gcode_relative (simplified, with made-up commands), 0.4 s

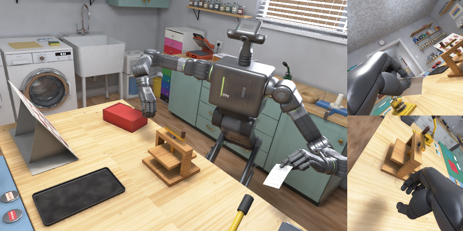R 398 -308 934, 2 3 -100, 50 87 4, 27, tips 15 26 124, 21 68 125, 4 68 125, -13 69 122, -27 71 110. L 439 347 957, 54 -65 -54, -32 43 -84, 0, tips 15 -44 123, 18 -54 125, 6 -45 63, -10 -43 56, -22 -42 51. Base. Camera 1328 364 1522, -77 -44 -46, -54 84 10

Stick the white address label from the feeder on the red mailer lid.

T1 G91 G1 X0.0 Y0.0 Z0.0 A0.0 B0.0 C0.0 S27.3
T2 G91 G1 X-12.1 Y-18.9 Z-1.7 A-0.1 B-0.2 C-2.2 S0.0
T2 M100 (thumb) 1.2 0.8 1.1
